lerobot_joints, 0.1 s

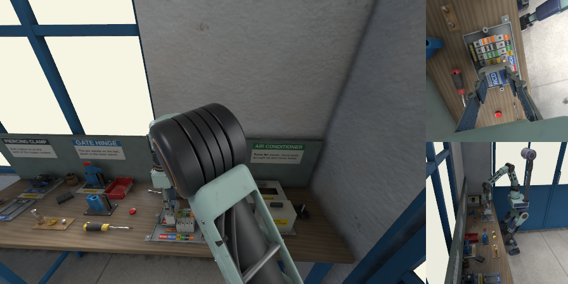R joints -49 30 -19 91 10 64 120, 448 296 993, -4 -2 -100, -100 5 4, 44. Torso joints 339. Base. Camera 12 134 1504, 88 -2 -47, -2 -100 0
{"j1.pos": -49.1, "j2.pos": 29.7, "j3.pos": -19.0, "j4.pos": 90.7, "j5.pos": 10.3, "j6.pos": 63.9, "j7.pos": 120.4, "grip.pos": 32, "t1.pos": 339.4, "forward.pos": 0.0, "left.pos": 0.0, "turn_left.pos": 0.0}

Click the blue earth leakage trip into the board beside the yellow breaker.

{"j1.pos": -48.6, "j2.pos": 32.1, "j3.pos": -18.4, "j4.pos": 92.9, "j5.pos": 11.3, "j6.pos": 59.5, "j7.pos": 119.5, "grip.pos": 24, "t1.pos": 339.5, "forward.pos": 0.0, "left.pos": 0.2, "turn_left.pos": 0.0}
